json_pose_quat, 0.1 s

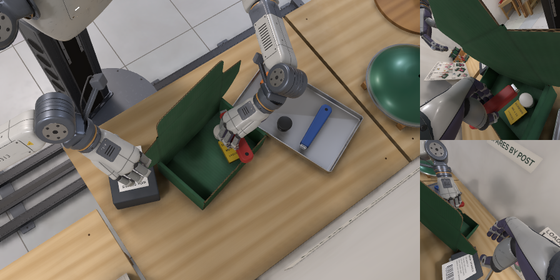R 421 -243 283, -1 17 -99, 100 8 0, 44, tips 15 18 124, 21 77 125, 4 76 125, -12 77 122, -28 79 109. L 552 -6 133, 10 -14 -99, 54 84 -6, 25, tips 15 -25 124, 21 -65 125, 4 -65 125, -13 -65 121, -28 -62 109. Base. Camera 701 -423 1238, -16 31 -94, 82 57 5
{"right": {"position": [0.421, -0.243, 0.283], "rotation": [0.063, -0.677, -0.731, -0.059], "gripper": 0.044, "thumb": [0.015, 0.018, 0.124], "index": [0.021, 0.077, 0.125], "middle": [0.004, 0.076, 0.125], "ring": [-0.012, 0.077, 0.122], "little": [-0.028, 0.079, 0.109]}, "left": {"position": [0.552, -0.006, 0.133], "rotation": [0.068, 0.281, 0.956, -0.053], "gripper": 0.025, "thumb": [0.015, -0.025, 0.124], "index": [0.021, -0.065, 0.125], "middle": [0.004, -0.065, 0.125], "ring": [-0.013, -0.065, 0.121], "little": [-0.028, -0.062, 0.109]}, "base": [0.000, 0.000, 0.000]}

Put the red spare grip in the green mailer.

{"right": {"position": [0.422, -0.243, 0.283], "rotation": [0.063, -0.677, -0.730, -0.060], "thumb": [0.015, 0.017, 0.124], "middle": [0.004, 0.075, 0.125], "ring": [-0.012, 0.078, 0.122], "little": [-0.027, 0.079, 0.109]}, "left": {"position": [0.526, -0.047, 0.124], "rotation": [0.054, 0.363, 0.929, -0.054], "gripper": 0.011, "thumb": [0.015, -0.046, 0.118], "index": [0.021, -0.054, 0.122], "middle": [0.005, -0.059, 0.123], "ring": [-0.013, -0.062, 0.120]}}
